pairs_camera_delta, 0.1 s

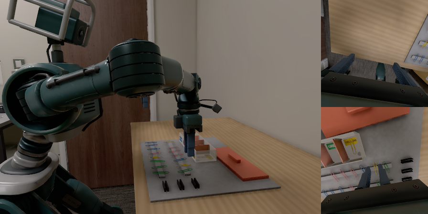R 90 136 670, 3 99 16, 16 15 -98, 22. L -81 -17 1093, 2 99 16, 16 16 -98, 110. Base. Camera 305, -2 -99 -16

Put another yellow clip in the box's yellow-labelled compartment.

R: position x=+0 y=+19 z=+2 rotation rx=-0.1 ry=+0.0 rz=+0.2 | L: position x=+0 y=+0 z=+0 | base forward=+0 left=+0 turn_left=+0.0
